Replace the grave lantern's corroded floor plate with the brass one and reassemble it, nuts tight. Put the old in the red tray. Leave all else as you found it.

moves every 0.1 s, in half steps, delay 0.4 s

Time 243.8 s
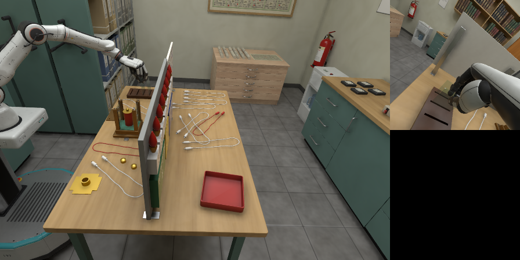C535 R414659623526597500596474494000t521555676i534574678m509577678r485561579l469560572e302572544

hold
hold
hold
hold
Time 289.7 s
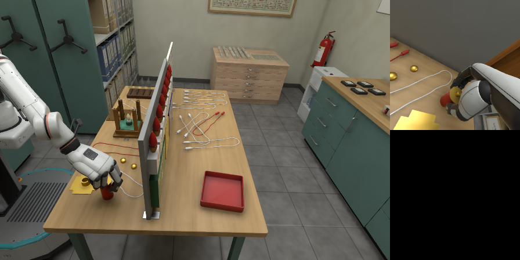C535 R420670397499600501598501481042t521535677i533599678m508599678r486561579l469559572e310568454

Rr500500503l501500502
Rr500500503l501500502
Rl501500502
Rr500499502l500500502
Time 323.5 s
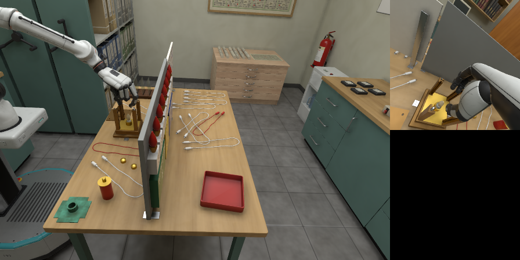C535 R416639509507600501598493481044t521533677i533599678m508598678r486557594l470555585e282544496

R503514390501500502500
R501522391499500503500
R503526393
R503526393
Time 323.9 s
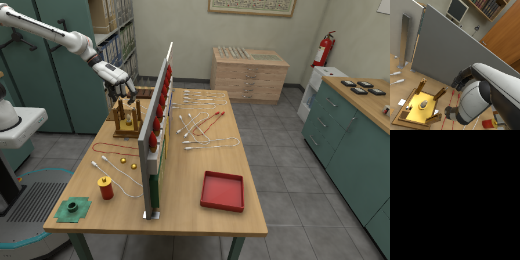C535 R416630493506600501598494481063t521525676i533609678m509609678r486557594l470555585e279543493

R503526393498502501500
R503524393
R503526393498502501500
R501526391
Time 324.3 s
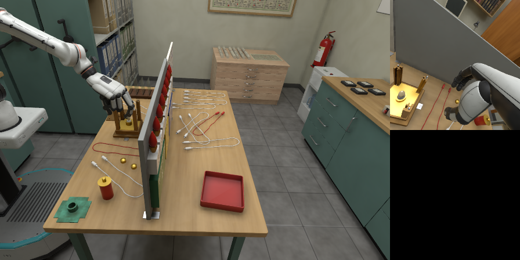C535 R417636469504600502598496482064t521524677i533609678m509609678r486557594l470555585e283544488

R503526393498500501500
R503526393
R504526395
R503526393497502499500
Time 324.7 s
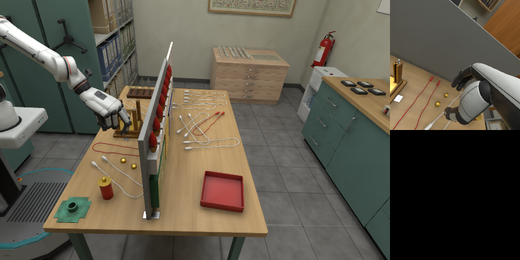C535 R418642445502600502598498481064t521524677i533609678m509609678r486557594l470555585e290547481

R501526394497502502500
R502524396
R503520409
R501516433
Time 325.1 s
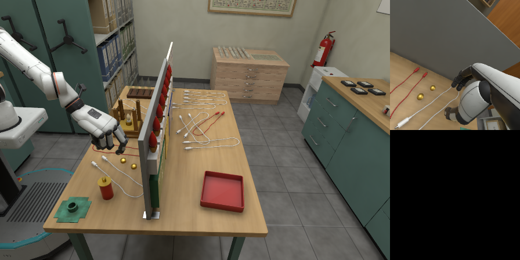C535 R419648421501600501598499481064t521524677i533609678m509609678r486557594l470555585e298553471

R499508461497500499500
R500500484
hold
hold
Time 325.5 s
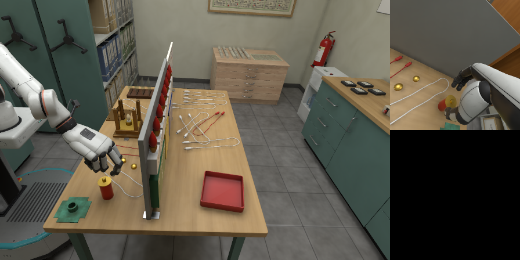C535 R420653400500600501598500481064t521524677i533609678m509609678r486557594l470555585e305561459

R498498504
R498502504
R498508501
R498522501
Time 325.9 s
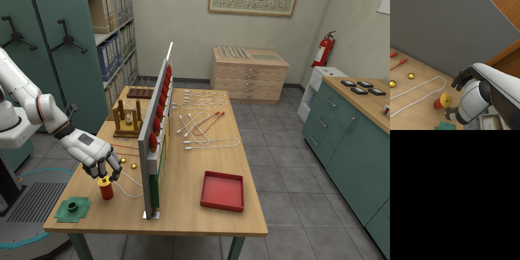C535 R420654396500600500598500481064t521524677i533609678m509609678r486557594l470555585e306564456

R497538502
R496550505
R496552505
R497544502
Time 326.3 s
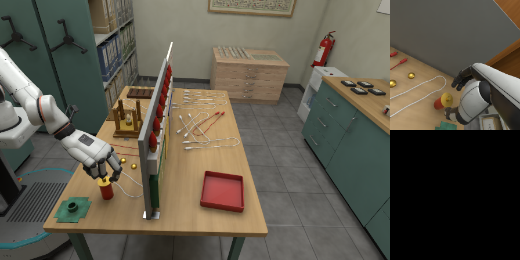C535 R420656396500600500598500481064t521524677i533609678m509609678r486557594l470555585e306564456

R497530502
R497516502
R498504501
hold
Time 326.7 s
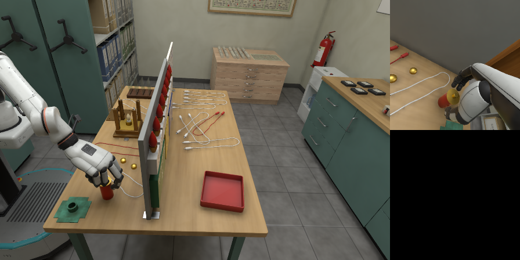C535 R420667397500600500598500481064t521524677i533609678m509609678r486557594l470555585e308566455

hold
Rt500507500i500495500m500495500
Rt500513500i500489500m500490500
Rt500514500i500488500m500488500
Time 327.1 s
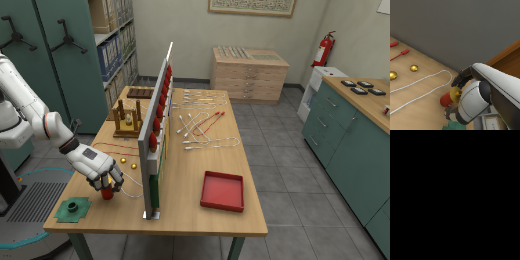C535 R420670397500600500598500481064t521524677i533609678m509609678r486557594l470555585e309567454

Rt500511500i500488500m500488500
Rt500501500i500499500m500499500l501500499
Rt501505498i500498499m500499499r500500497l501500497
Rt501510497i499496498m500498498r500500496l501500496
Rt501511497i499494498m500496498r500500496
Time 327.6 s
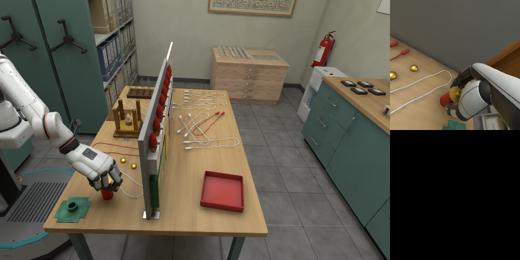C535 R420670396500600500598500481040t521537677i533598678m509598678r486557594l470555585e309567454

Ri499493499m500495499r500500496l501501496
Rr500500496
Rr500501496l501501497
Rr500501496l500501497
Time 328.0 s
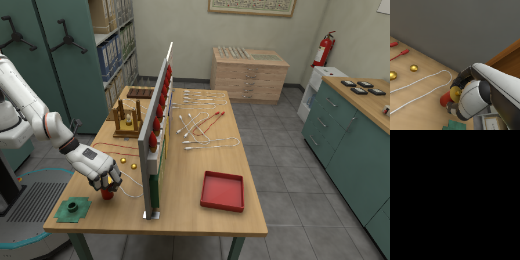C535 R420670397500600500598500481036t522539676i534597678m509597677r486557591l470556582e309567454

Rt501510498r500501496l500501497
hold
Rr499501496l500501497
R499498505
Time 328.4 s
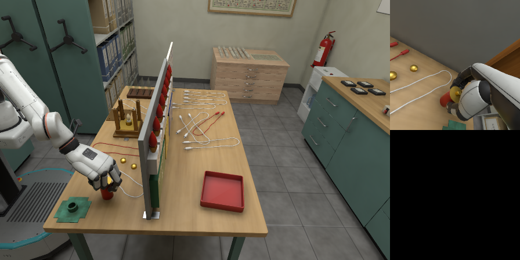C535 R420670396500600500598500481036t521539676i533596678m509596677r486557586l470557578e309567454

hold
Rr500502499l500501499
hold
hold
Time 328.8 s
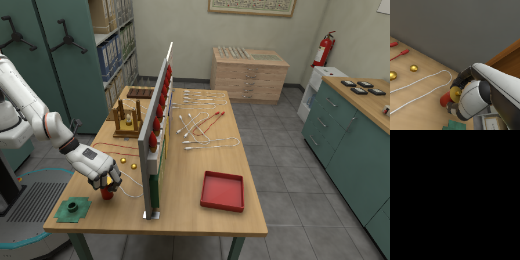C535 R420670397500600500598500481036t521539676i533596678m509596677r486558582l469558574e309567454

R499480503r499502499
R498464508
R497450537
R495448569
R496448589
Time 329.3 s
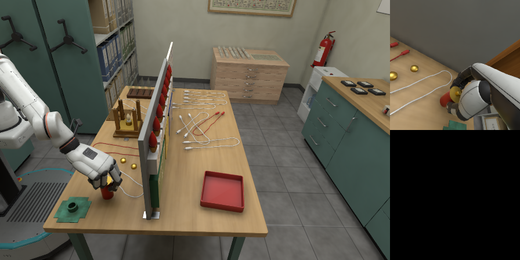C535 R420670397500600500598500481036t521539676i533596678m509596677r486560580l469559573e309567455

R494450593
R495450595
R495450595
R495450595501500502500
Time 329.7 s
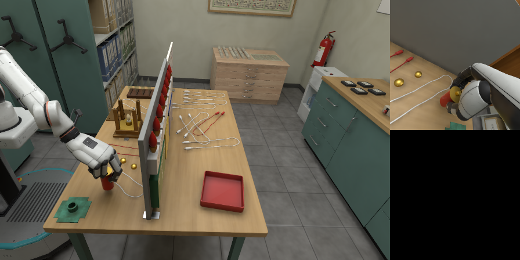C535 R420662405501600500598499481036t521539676i533596678m509596677r485561580l469560573e305561460

R496452594
R496450594
R496450594
R495450592
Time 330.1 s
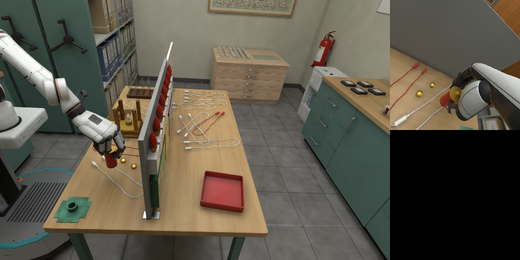C535 R419651425501600499598499481036t521539676i533596678m509596677r485561580l469560573e298553471

R494452593
R495452595
R495450595
R495450592
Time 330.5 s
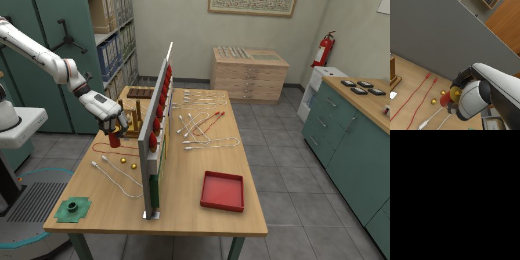C535 R418641445501600499598499480036t521539676i533596678m509596677r485561580l469560573e291548480

R495452592
R495454592500500500500
R495460592
R494470590
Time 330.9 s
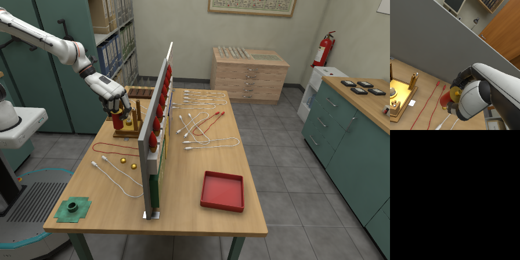C535 R417631466500600499598500480036t521539676i533596678m509596677r485561580l469560573e285545487

R495484588
R496498585
R495508580
R495510564
